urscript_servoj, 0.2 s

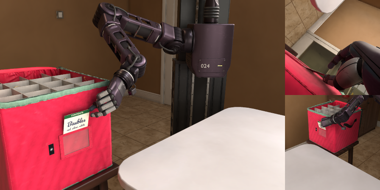R joints -43 119 16 116 23 -62 32, 501 -444 870, 19 -89 -42, 92 31 -23, 4, tips 13 30 104, 16 56 105, 5 37 62, -9 34 55, -18 33 50. Torso joints 525. Camera 1183 -312 1110, -96 1 -28, 1 100 0
servoj([-0.7500, 2.0700, 0.2729, 2.0220, 0.4069, -1.0842, 0.5664])
rq_move(242)
set_thumb([0.013, 0.030, 0.104])
set_index([0.016, 0.056, 0.105])
set_middle([0.005, 0.037, 0.062])
set_ring([-0.009, 0.034, 0.055])
set_little([-0.018, 0.033, 0.050])
set_torso([0.525])

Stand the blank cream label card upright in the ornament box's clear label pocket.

servoj([-0.7631, 2.1025, 0.2969, 2.0429, 0.4319, -1.1173, 0.5841])
rq_move(239)
set_index([0.017, 0.059, 0.105])
set_middle([0.005, 0.037, 0.063])
set_ring([-0.008, 0.034, 0.055])
set_little([-0.018, 0.033, 0.049])
